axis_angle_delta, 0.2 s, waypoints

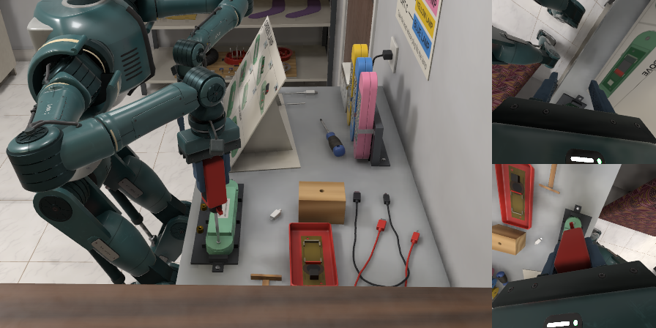R 336 -343 979, 1 -1 -100, -86 -51 0, 42. L 250 6 889, 0 -1 -100, 94 35 -1, 60. Base. Camera 468 -1212 1638, -6 81 -58, 100 5 -3

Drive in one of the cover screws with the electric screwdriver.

right position: 0.0 -0.1 -1.3; rotation: 0.96 -0.10 -0.28 0.4; gripper: 3.2
left position: 0.1 -0.1 0.0; rotation: 0.57 0.82 -0.01 0.1
base: 0.0 0.0 0.0
